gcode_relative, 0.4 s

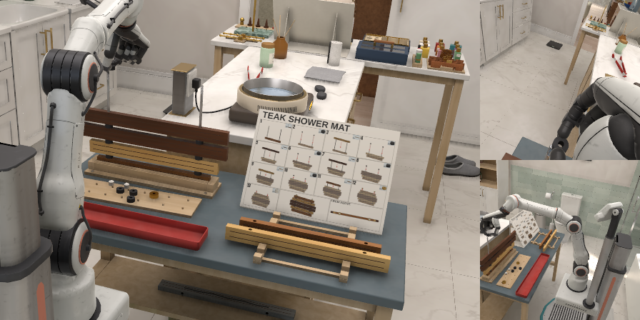R 697 204 344, -1 34 -94, 100 2 0, 7, tips 24 46 154, 26 84 156, 9 64 89, -14 61 79, -31 59 72. Base. Camera -881 -625 856, 88 23 -41, 28 -96 7

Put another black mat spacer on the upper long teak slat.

G91 G1 X1.3 Y9.4 Z-1.7 A0.0 B0.0 C0.0 S0.0
